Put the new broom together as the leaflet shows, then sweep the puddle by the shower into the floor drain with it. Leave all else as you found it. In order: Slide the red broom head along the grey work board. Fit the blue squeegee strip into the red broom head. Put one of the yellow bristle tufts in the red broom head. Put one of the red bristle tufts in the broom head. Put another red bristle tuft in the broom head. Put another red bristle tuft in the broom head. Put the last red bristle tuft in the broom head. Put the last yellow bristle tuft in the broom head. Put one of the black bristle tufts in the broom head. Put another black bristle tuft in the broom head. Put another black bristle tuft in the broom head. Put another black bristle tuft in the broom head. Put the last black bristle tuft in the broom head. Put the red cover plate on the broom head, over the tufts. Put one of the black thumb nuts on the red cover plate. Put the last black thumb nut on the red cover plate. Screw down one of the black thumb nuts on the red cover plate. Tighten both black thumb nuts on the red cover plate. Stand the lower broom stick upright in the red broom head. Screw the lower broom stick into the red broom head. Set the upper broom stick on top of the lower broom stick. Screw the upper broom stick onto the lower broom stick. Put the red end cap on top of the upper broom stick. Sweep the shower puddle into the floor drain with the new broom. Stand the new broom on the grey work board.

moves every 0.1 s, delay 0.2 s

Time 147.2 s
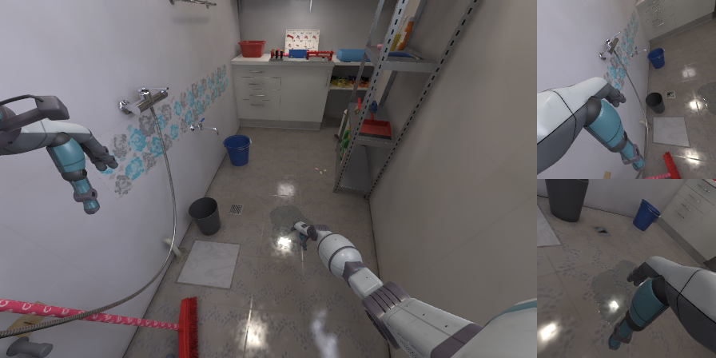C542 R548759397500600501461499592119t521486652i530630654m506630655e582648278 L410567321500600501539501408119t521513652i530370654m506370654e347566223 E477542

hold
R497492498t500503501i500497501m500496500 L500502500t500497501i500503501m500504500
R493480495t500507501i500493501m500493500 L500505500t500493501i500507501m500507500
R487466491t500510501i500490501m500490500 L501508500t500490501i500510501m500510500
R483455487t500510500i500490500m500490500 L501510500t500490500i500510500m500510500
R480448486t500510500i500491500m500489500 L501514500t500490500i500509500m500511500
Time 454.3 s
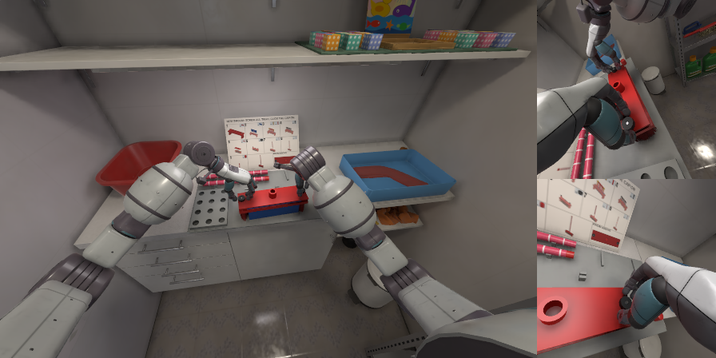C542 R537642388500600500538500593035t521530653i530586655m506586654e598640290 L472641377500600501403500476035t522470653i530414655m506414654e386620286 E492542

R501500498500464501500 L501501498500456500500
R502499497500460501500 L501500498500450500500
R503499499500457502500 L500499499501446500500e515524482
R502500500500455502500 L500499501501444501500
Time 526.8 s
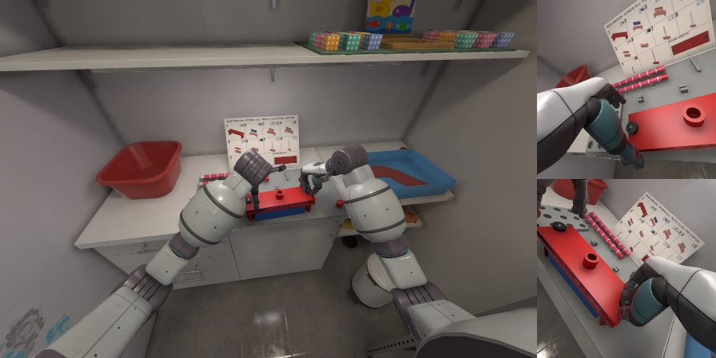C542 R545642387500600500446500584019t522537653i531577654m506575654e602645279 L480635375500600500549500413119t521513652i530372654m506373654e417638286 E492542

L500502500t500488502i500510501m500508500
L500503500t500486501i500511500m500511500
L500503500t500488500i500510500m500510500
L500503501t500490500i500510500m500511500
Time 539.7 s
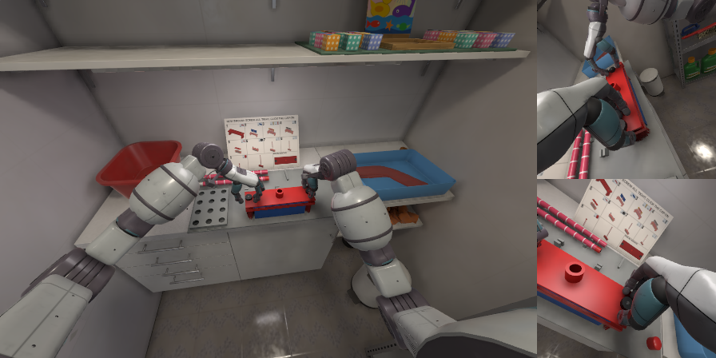C542 R544642387500600501486499599037t521529653i530587654m506587654e592650276 L480642374500600501403500477039t521471653i530413655m506411654e386618288 E492542

R503501501499491500500 L499501507500481500500
R503501500500490500500 L499500505500480500500
R501501500500489500500 L500500502501480500500
R501501500500489500500 L500500501501480500500
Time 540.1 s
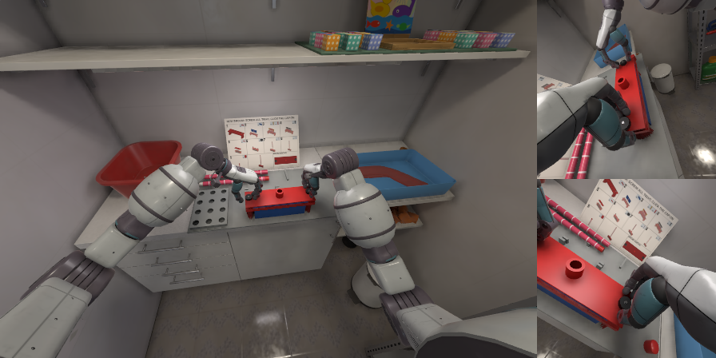C542 R546642387501600500478501598037t521529653i530586654m506587654e595649277 L479642377500600499410499457038t521471653i530413655m506412655e386620286 E492542

R500501500499489501500 L500500500501480500500
R500501500499488501500 L500500501500479501500
R501501500500488500500i499500501 L500500500500479501500
R501501500500489500500 L501500500500480500500
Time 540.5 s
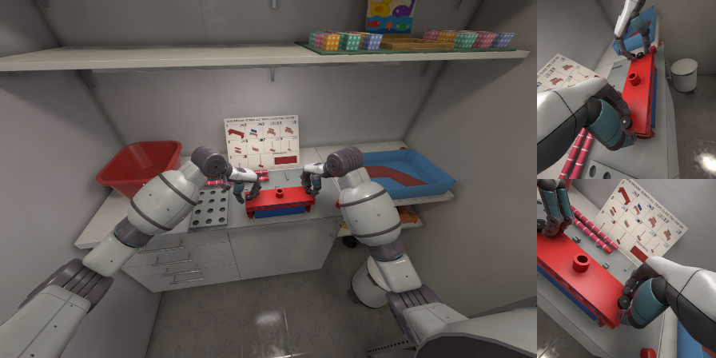C542 R546642388501600500464500593037t521529653i530587654m506587654e599647278 L479642377500600499425500434038t521471653i530413655m506412655e386623283 E492542

R500501500500489500500 L500500500501480500500
R500502500499489500500 L501500501501480501500
R501502500499489500500 L501501500500480501500
R501502500499491500500i501500499 L501500501500481501500
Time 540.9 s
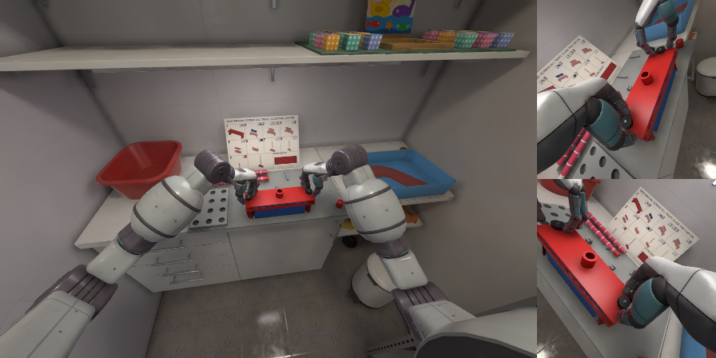C542 R546642388501600500449500586037t521529654i529587655m506587654e602645279 L479641378501600499448500415038t521471653i530413655m506412655e388627281 E492542

R500502500500493500500 L500500501500483501500
R499501500500495500500i501499499 L500499500500487501500
R499501500 L500500499500493500500
hold
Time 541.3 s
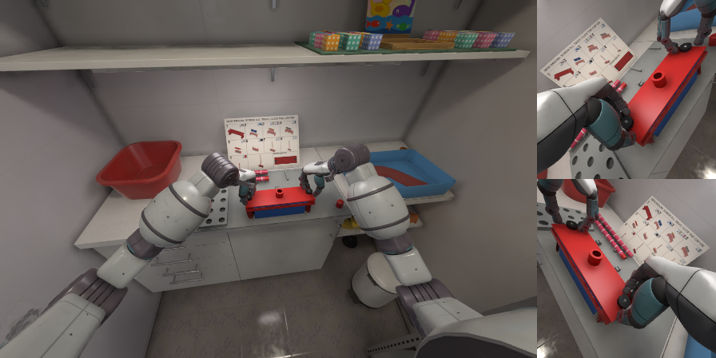C542 R546642388501600500438500578037t521529654i530587654m506587654e605643280 L479642378501600499475499403038t521471653i530413655m506412655e394631281 E492542

hold
L500500501500500501500
hold
Ri500501501 L501500500
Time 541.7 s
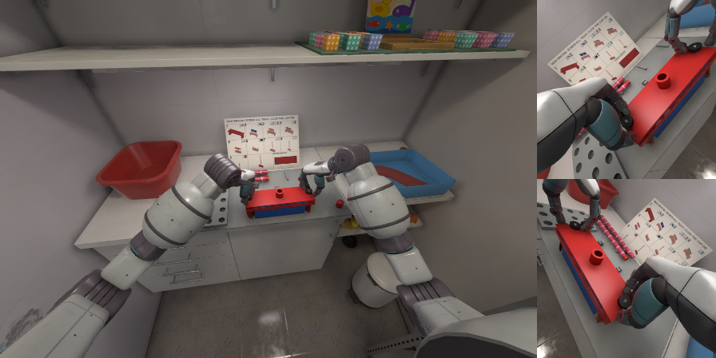C542 R546642388501600500437500577037t521529654i530586654m506587654e605643280 L479642378501600499478499402038t521471653i530413655m506412655e394631281 E492542

Rt500503500i500500501m500498501 L501500500t500498500i500502500m500502500
Rt500506499i500496500m500495500 L501500502t500495500i500505500m500505500
Rt500506500i500495500m500495500 L501501504i500505500m500505500
R500501500t500505500i500495500m500494500 L501501503t500496500i500505500m500505500
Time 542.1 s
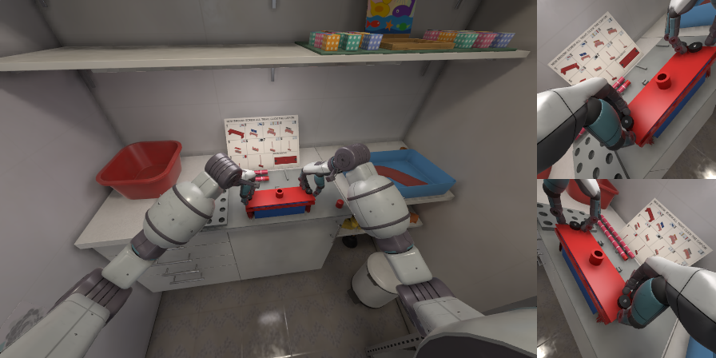C542 R546642388501600500437500577036t522530654i530586655m506586655e605643280 L479642378500600499479499402038t521471653i530413655m506413655e394631281 E492542

Ri500495500m500495500 Lt500496500i500505500m500505500
Rt500498500i500494500m500494500 Lt500496500i500505500m500505500
R500501500500501500500i500499500m500494500 Lt500501500i500503500m500505500
R500501500500508500500m500494500 Li500500499m500505500
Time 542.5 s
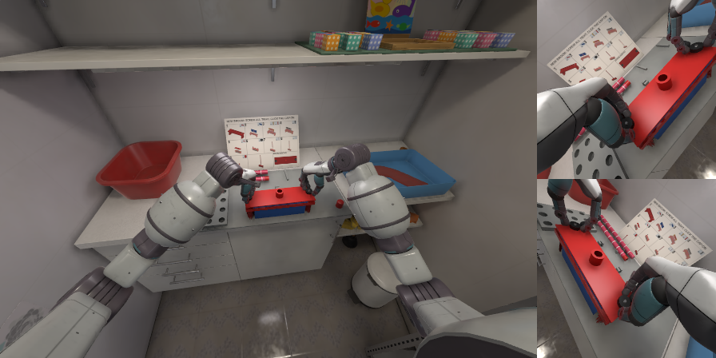C542 R546642388500600500437500577025t522535654i530582655m506578655e605643280 L480642379500600499479499402025t521466653i530420655m506420655e395631282 E492542

R501501499500515499500m500494500 Lm500506500
R501501499500519499500m500494500 Lt501490498i500507498m500502499
R501501500500520499500m500494500 Lt502480495i500514497m500505497
R501501500500521500500t501510498i499493498m500497498 Lt502474492i500518495m500507496
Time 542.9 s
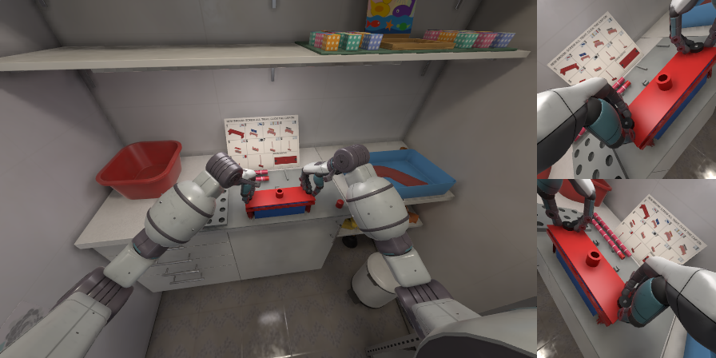C542 R546642387500600500445500583023t521533653i530581655m506572655e604644279 L479642379500600499479499402024t521467653i530420654m506424655e395631281 E492542

R501501500500521500500t502523494i499485496m501494496
R501501499500520499500t503533488i499479492m501491494e481510497 Lt502474492i499518494m501508497
R500500500500518499500t504533487i500479492m501490494 Lt503471490i499520492m501508496
R500500500500512499500t506533488i499477492m500491496 Lt503468489i499523492m501509496
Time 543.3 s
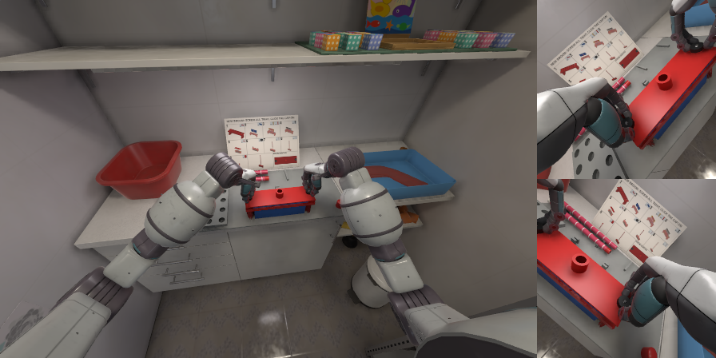C542 R546642387500600500474500596016t520537653i530578654m506568654e597648277 L479642379500600499479499402019t522464653i531423655m505426654e395631281 E492542

Rt507529490i499480493m500493497 Lt503466488i499524491
Rt508527491 L501500500m501509496
Rt509529490i499479493
Rt509532488i499477492
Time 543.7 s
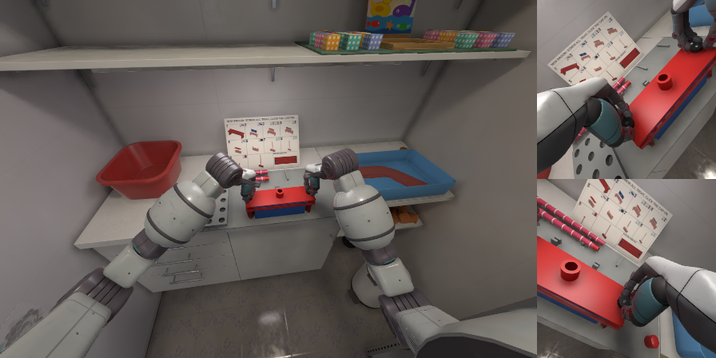C542 R547642387500600500487500599013t518538652i530578654m505565653e594650276 L480642379500600499479499402018t522463653i531423655m506426654e395631281 E492542

hold
R500501500500502500500t509532488i498477491
R500501500499507500500t510532488
R499501500499513500500
R499501500500517499500
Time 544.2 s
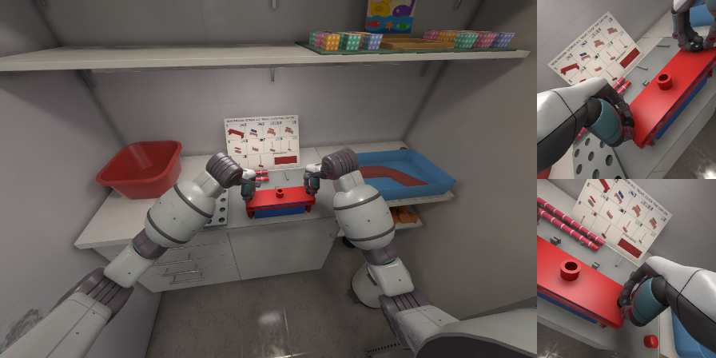C542 R547642387500600500488500599012t518539652i531578654m505565652e594650276 L480642379500600499479499402018t522463653i532423655m506426654e395631281 E492542

R500500500500518499500 L500500500
R500500500500518499500t514533488
R500500500499519499500
R500500500500519499500t517533488
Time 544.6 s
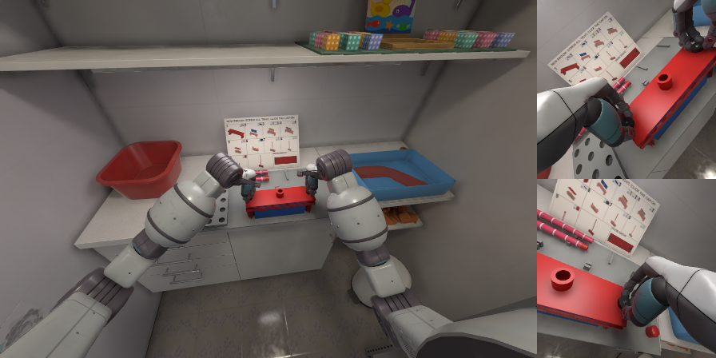C542 R547642387500600500507500600012t515539652i530577654m505566653e588652277 L480642379500600499479499402018t522463653i532422655m506426654e395631282 E492542

R500500500500517499500 Lt503467487i497525490
R500500500500511500500t520533487m501493497
hold
Rt517530488i499477491m501497498
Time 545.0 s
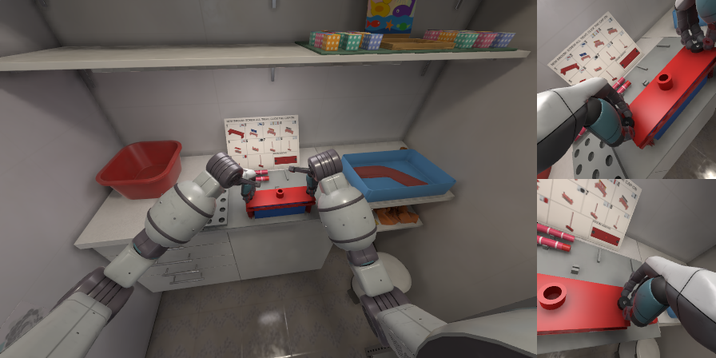C542 R547642387500600500531500595012t513539652i530577654m505566653e582653278 L480642379500600499479499402018t522463653i531422655m506426654e395631282 E492542

hold
Rt516528490i499477492
Rt508514496i500489497
Rt500501500i501500500m500501501
Rt500499500i501500500
Ri500501500m500502501 Lm501508497
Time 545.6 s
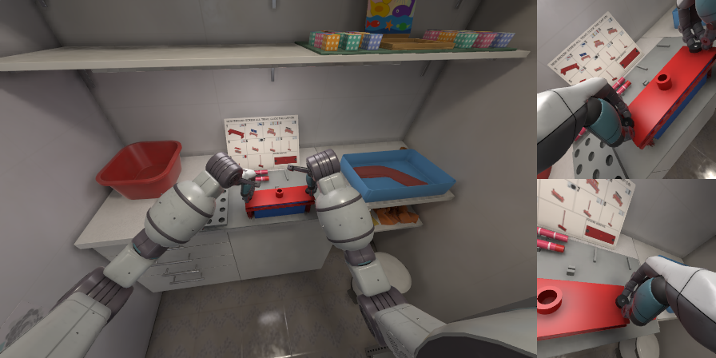C542 R547642387500600500535500594007t516541652i529578654m507559649e581653278 L479642379500600499479499402018t522463653i529422655m506426654e395631282 E492542

Rt502500500
Rt502499500i500501500m499503501
Rt502495500i500505500m499509501
Rt505491501i500510500m499522503
Rt507489501i500513500m500522503
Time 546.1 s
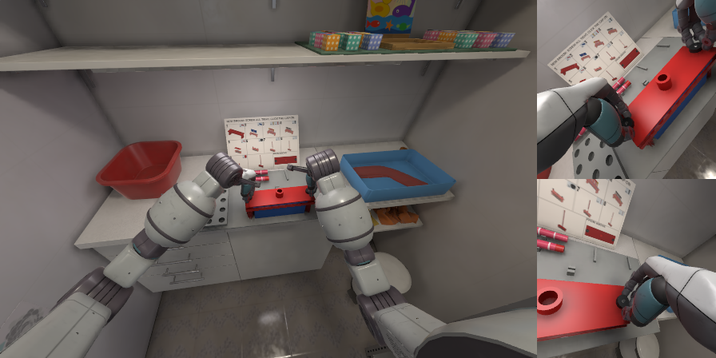C542 R547642387500600500535500594014t515537652i530581654m506562650e580653278 L479642379500600499479499402019t522463653i529422655m506426654e395631282 E492542

Rt504494501i500511500m500524503
Rt501499501i500508500m500509502
Rt500502500m500501501
Rt500502500i500502500
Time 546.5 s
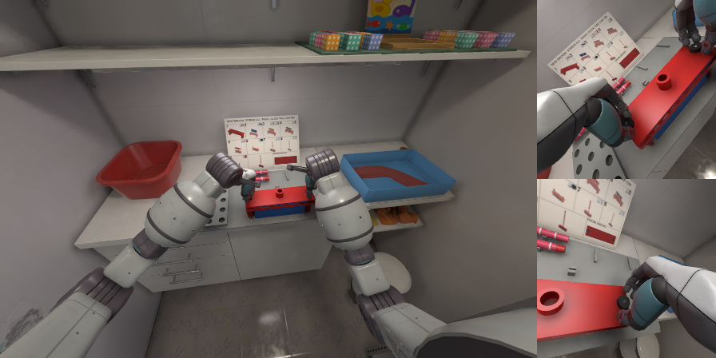C542 R547642387500600499535501594042t521528653i530594654m506588653e580653278 L480642379500600499479499402019t522463653i529422655m506426654e395631281 E492542

Ri500499500
Ri500498500
Ri500497500
Ri500497500 Lt502467487
Ri501497500
Ri501497500
Ri500497500
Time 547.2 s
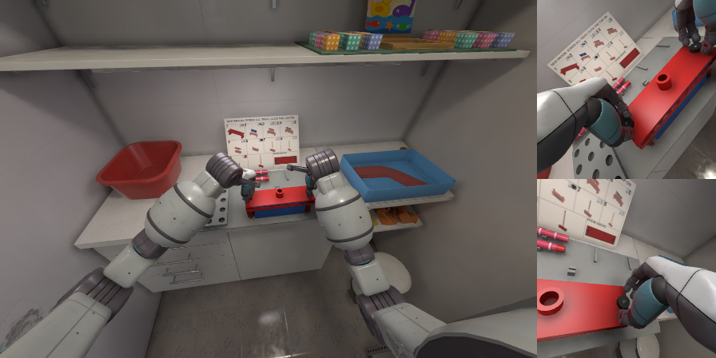C542 R547642387500600500535500594039t521530653i530593654m506586654e580653278 L480642379500600499479499402019t521463653i529422655m506426654e395631281 E492542

hold
hold
hold
Ri500499501
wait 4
R499501500499498500500i500500499
R497501500500494499500
R495501500500488499500 Lt502467487i500526489m501507497
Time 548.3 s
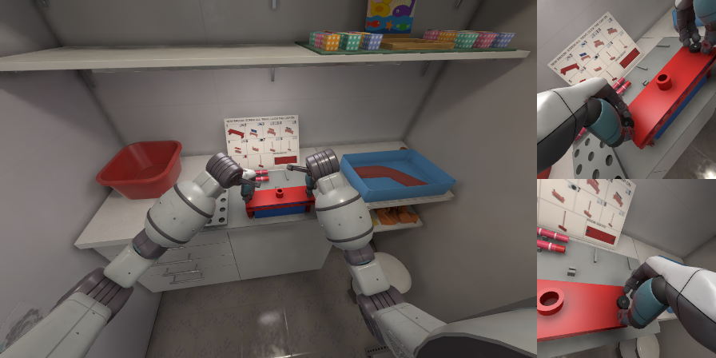C542 R547642387500600499534501594038t521530653i530590655m506586654e580653279 L480642379500600499479499402019t521463653i529422655m506426654e395631282 E492542

R494501500500483500500
R496501500500480501500i500499500
R498501500500479501500i500496500
R500501499500479501500
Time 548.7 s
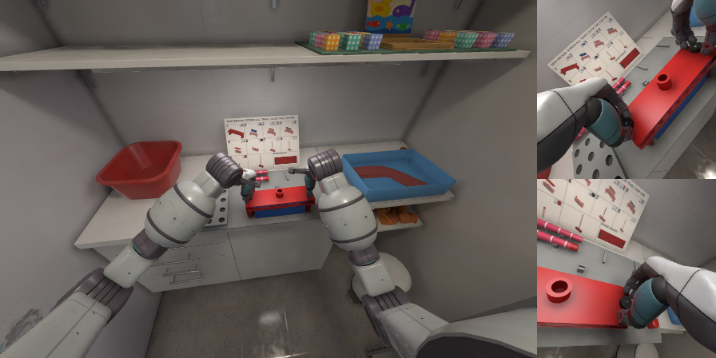C542 R545642387501600500517500599037t521530653i530590654m506586654e584652278 L480642379500600499479499402019t521463653i529422654m506426654e395631282 E492542

R501501499499479501500t500502499i500501500
R501501500499479500500t501508499i500498500m500498500
R501501500500479501500t501512498i500495499m500496499
R500501500500480501500t501510498i500494499
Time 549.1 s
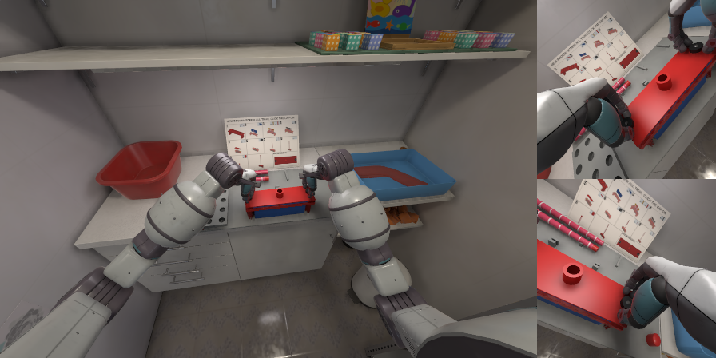C542 R544642387501600500484500599033t522533653i530588654m506586654e593650277 L480642379500600499479499402019t521463653i529422654m506426654e395631282 E492542

R501501499500480501500t499494501i500500501m500501501
R501500500499479501500t499491501m500503501
R501500501499479501500t499490501i500503501
R501501501500483501500t500497500i500502500
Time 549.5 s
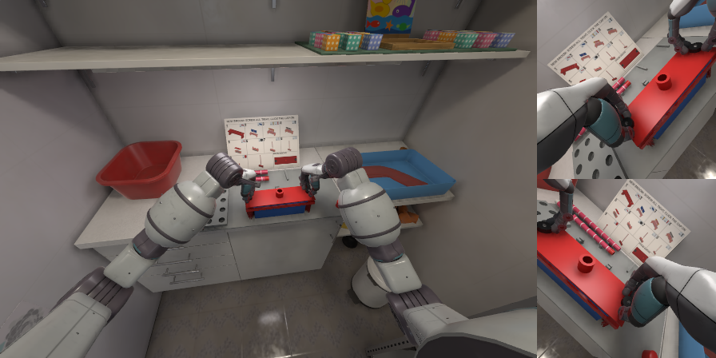C542 R544642387501600500456500590032t522532653i530584654m506585654e600646278 L480642379500600499479499402019t521463653i529422654m506425654e395631282 E492542

R500501500500487500500t500501500i500502500
R500501500500492500500
hold
R500501500
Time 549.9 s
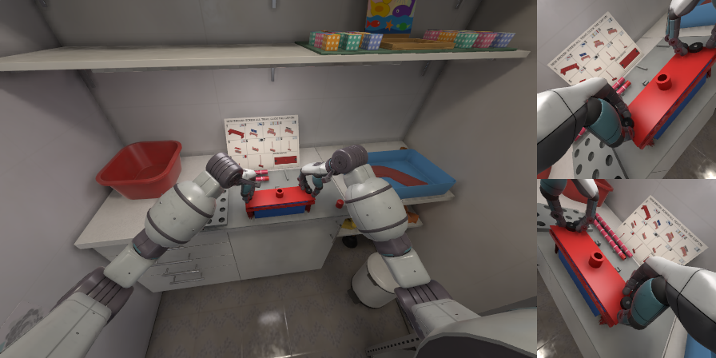C542 R545642387501600501440500580036t521530653i529586654m506586654e604644279 L480642379500600499479499402019t521463653i529422654m506426654e395631282 E492542

Ri501501501 Lt501467487m501506498
hold
Rt500502500i500499500m500498500
R502501500t500505500i500495500m500495500
R504501501i500494499
Rt500504500i500494500m500495500
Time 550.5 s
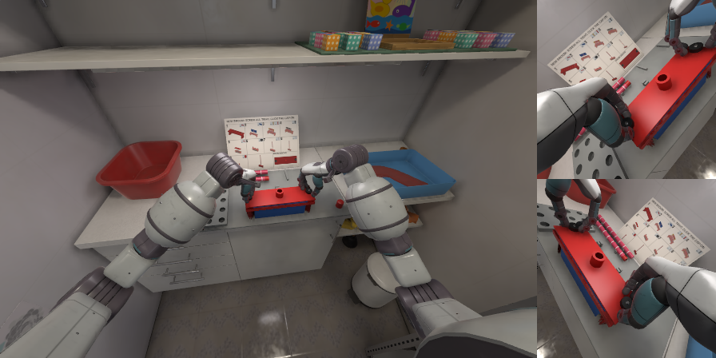C542 R545642387501600501439500579033t522531653i530586655m506585654e605643279 L480642379500600499479499402019t521463653i529422654m506425654e395631282 E492542

Rt500503500i500494500m500495500
Rt500503500i499500500m500495500
Rt500499500i500501499m500495500
Rt500507498i500492498m500498499
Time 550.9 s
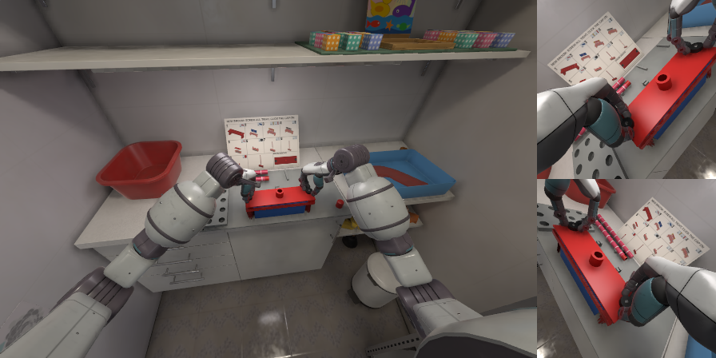C542 R545642387501600501439500579023t522536653i530580655m506578655e605643279 L480642379500600499479499402019t521463653i529422654m506425654e395631282 E492542

Rt502520494i500483495m500495497
Rt503532488i499476492m500491495
Rt503533488i499476492
Rt503532488
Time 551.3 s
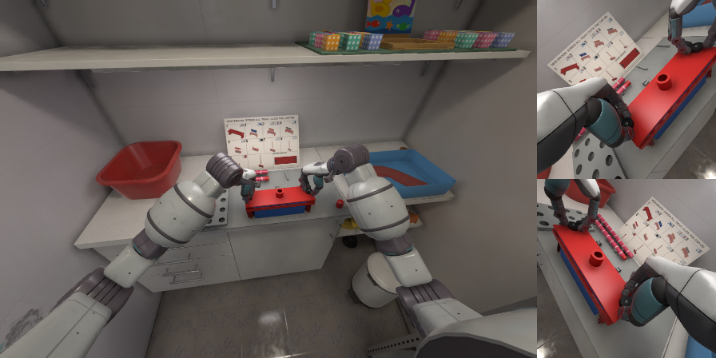C542 R546642387501600501439500579019t522538653i530579654m506576654e605643279 L480642379500600499479499402019t521463653i529422654m506425654e395631281 E492542

Ri499476491m501492497
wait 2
R500501500499506500500
R500501500499513500500
R500501500500517499500
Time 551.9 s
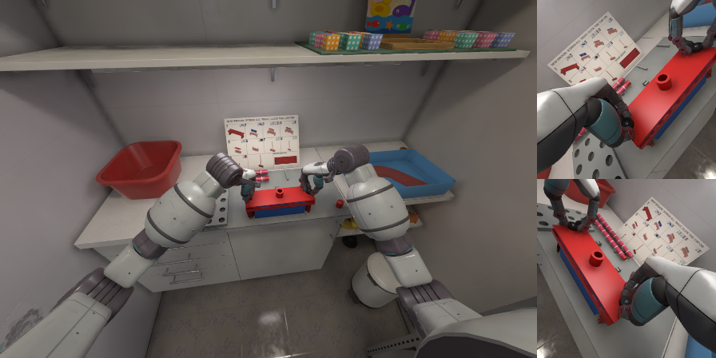C542 R546642387500600501440500580017t522539653i531578655m505575653e605643279 L480642379500600499479499402019t521463653i529422654m506425654e395631282 E492542

R500501501500518499500
R500501501500518499500
R500501501500518499500
R501501501500518499500t509532488 Lt501468488i501528489
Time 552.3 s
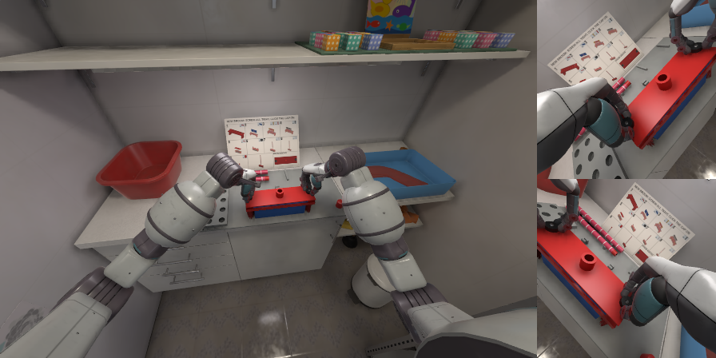C542 R545642387500600500460500592017t518539652i532577654m506576653e602646278 L480642379500600499479499402019t521463653i529422654m506425655e395631282 E492542

R501500501500517499500
R502500501500511500500t513532488i497480492m501490496
hold
R502500501t516532488
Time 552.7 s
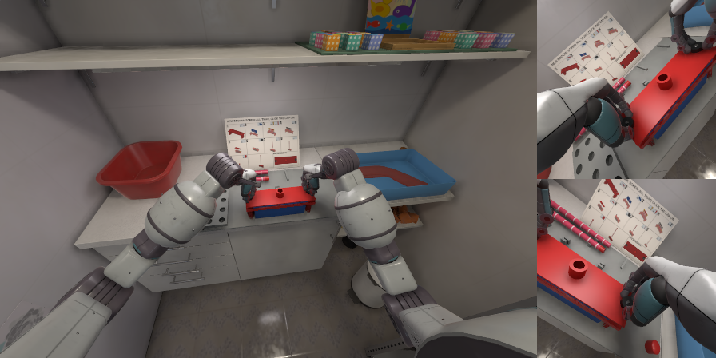C542 R545642387500600500482500598016t513539652i532575654m506577654e596649277 L480642379500600499479499402018t521462653i534423655m506425654e396631282 E492542

R502500501500501499500
Rt517532488
Lt502468488i495526489m500506498
R502501501500504500500t518533487
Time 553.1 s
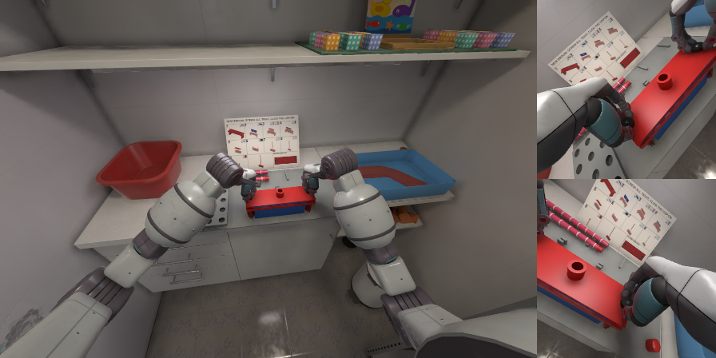C542 R545642387500600500483500598017t514539652i531575654m506577654e595649277 L480642379500600499479499402018t521462653i534423655m506425654e395631282 E492542

R502501501500509500500
R503501501500512499500
R502501501500513499500
R503501501500514499500
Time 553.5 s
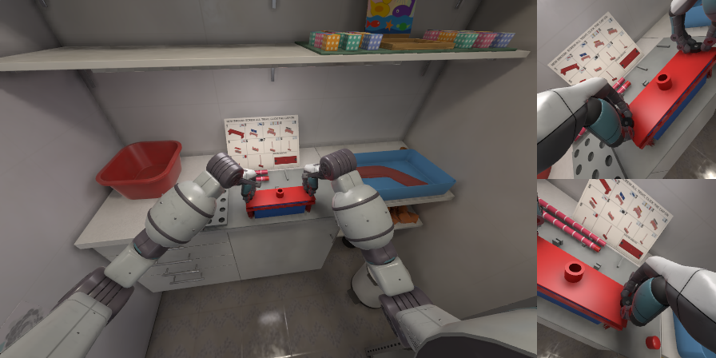C542 R545642387500600500489500599017t518538652i531576654m506577654e594649277 L480642379500600499479499402018t521462653i531423655m505425655e395631282 E492542

R504501501500514500500
R504501501500512500500t517534487
R504501501
hold
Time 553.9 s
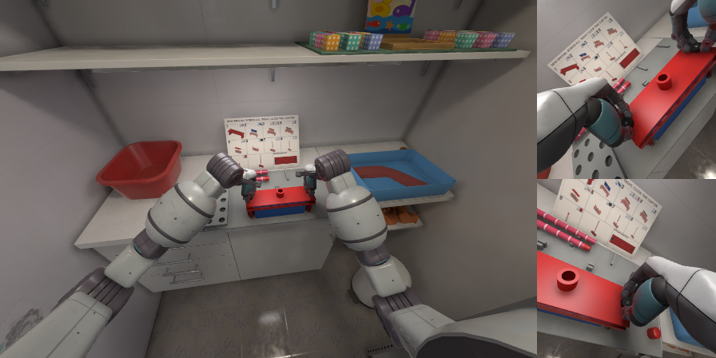C542 R545642387500600500506500600018t516538652i531575654m506577654e589651277 L480642379500600499479500402018t521462653i531423655m505425655e396631282 E492542

hold
R504501501499506499500
R505501501500509499500t516534486
R506501501500511499500
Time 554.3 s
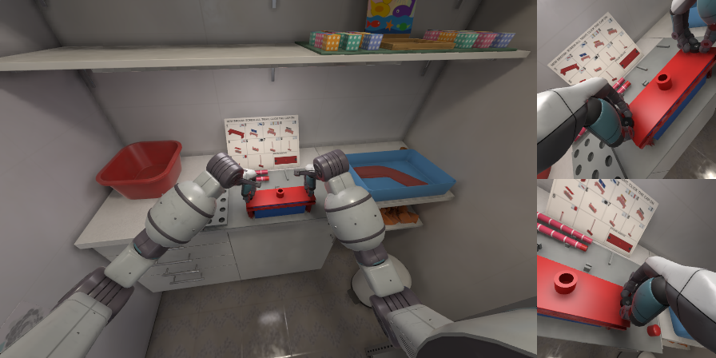C542 R545642387500600500509500600018t519538653i531576654m506577654e588651277 L480642379500600499479500402018t521462653i531423655m505425655e396631282 E492542

R506501501500512499500
R507501501500512500500t518535486
R507501501500511500500 Lt503469488i498528488
R506501500500508499500
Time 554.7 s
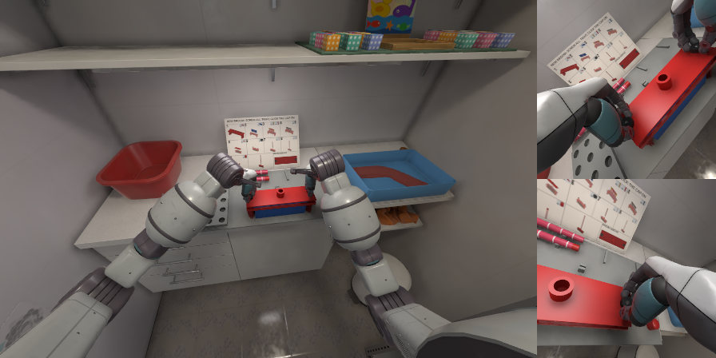C542 R546642387500600500522500598019t518537653i531576654m506576654e585652278 L480642379500600500479500402018t521462653i531422655m505425655e396631282 E492542

Ri498477491m500495498
Rm500498499
hold
hold
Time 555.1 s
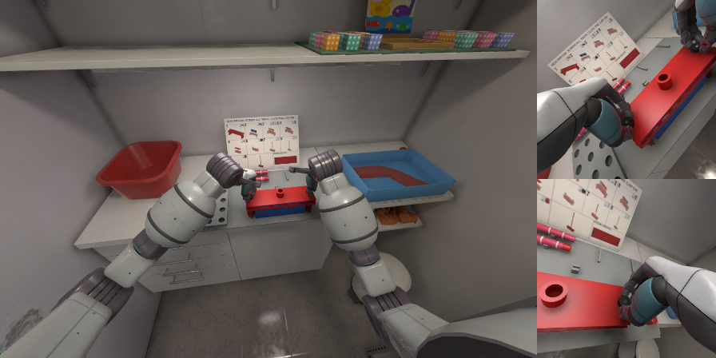C542 R547642387501600500527500596017t522537653i529578654m506571652e584652278 L480642379500600499479500402017t522462653i534423655m505426655e395631282 E492542

R501501501499507500500
R501501501499513500500
R500501501500517500500i500477492m500499500 Lt503469488i495528487
R501501502500517499500
R501501502500517499500
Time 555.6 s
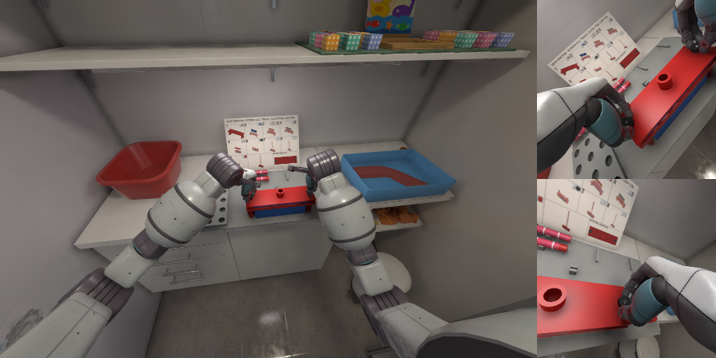C542 R547642387500600500534500594018t522537653i529578654m506572652e582653279 L480642379500600499479500402017t522462653i534423655m505426655e395631282 E492542

R501501502499516499500t515536485i497476491m500498499 Li499528488
R501501501499511499500 L497500500500500500500
Rt506534486m500497499
hold
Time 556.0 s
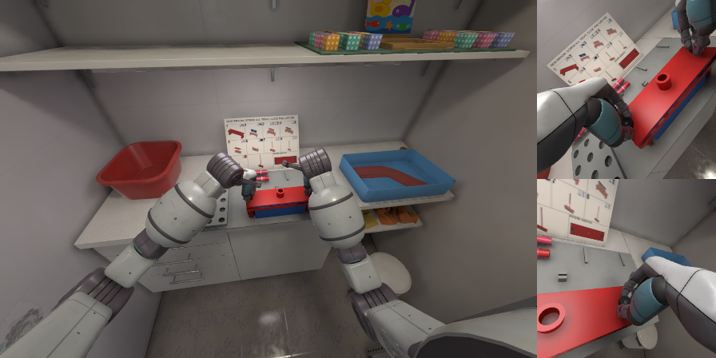C542 R546642387500600500553500585016t529538653i531577654m506572653e575653281 L480642379500600499479499402018t521462653i530422654m505425655e395631282 E492542

R504501501500502500500
Rt505534486
hold
R500500500500500500500 L500500500500500500500
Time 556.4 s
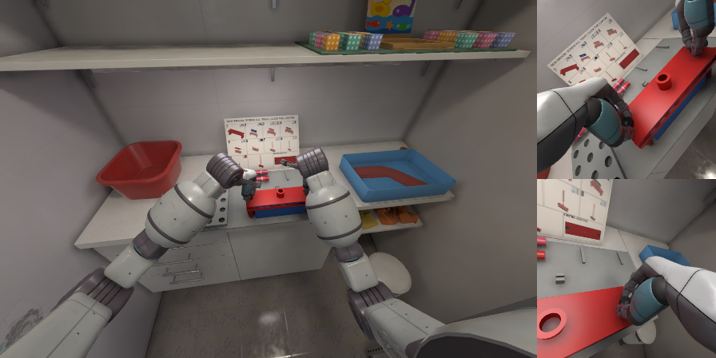C542 R546642387500600500555500583016t528538653i530577654m505573653e574653281 L480642379501600500479500402018t521462653i530422654m505425655e395631281 E492542

hold
Rt504534486
hold
R500500500500500500500 L500500500
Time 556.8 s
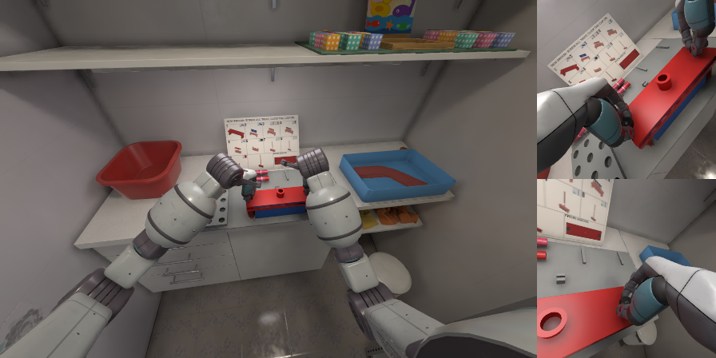C542 R546642387500600500555500584016t527539653i529577654m505573653e574653281 L480642379501600500479500402018t521462653i530422654m505425655e395631281 E492542

hold
Rt503533486
Li499529488
R500500500500500500500
Rt502533486
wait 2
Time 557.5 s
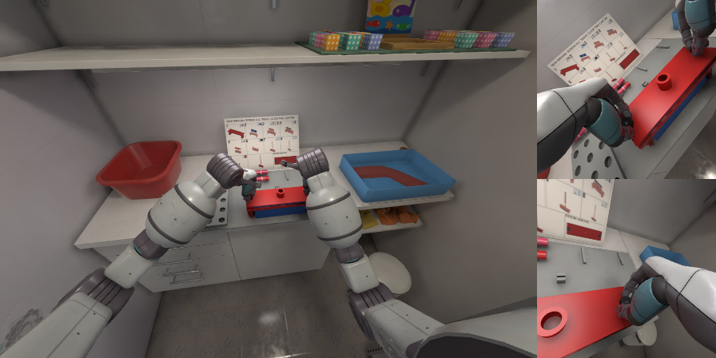C542 R546642387500600500554500584016t526539653i529578655m505574653e574653280 L480642379501600500479500402018t521462653i530422654m505425655e396631281 E492542

Rt501526491i500481494 Lt502475492i499524491m501504499
Rt500510497i500493498m501498499 Lt501490497i499509497m501502499
Rt500499500i499500500m500501500 Lt500501500i499500500m500499500
Ri499501500 Li500499500
Rm500501500 Lm500499500
Rt500500499i500501500m500501500 Lt500500499i500500499m500499500
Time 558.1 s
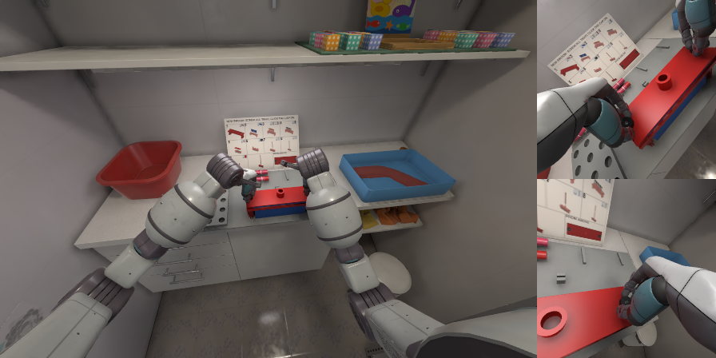C542 R546642387500600500554500584021t526536653i529579655m505575653e574653280 L480642379501600500479500402022t521464653i531420655m505424655e396631281 E492542

Rt500498500i500503500m500503500 Lt500502500i499498500m500497500
Rt499494500i500507499m500508500 Lt500505500i499495500m500492500
Rt497491500i500511499m501513500 Li499494500m501490500
Rt497491501i500512500m501512501 Lt500502501i500497500m501494500
Rt497495500i500505500m501507501 Li500501500m501499500
Lt500499500
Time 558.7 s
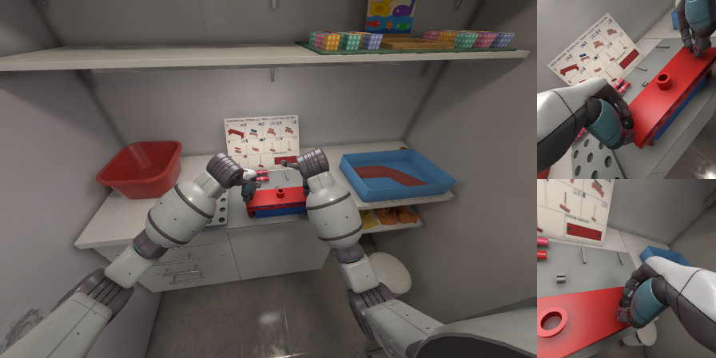C542 R546642387500600500554500584034t525531653i529586654m505584653e574653280 L480642379501600500479500402032t521468653i530415655m505417655e395631281 E492542

R500499500i500498500 L500499500
R502489501499502500500 L499493500m500501500
R503478501499501500500 L497485500
R500478501500494500500 L494476504500499500500
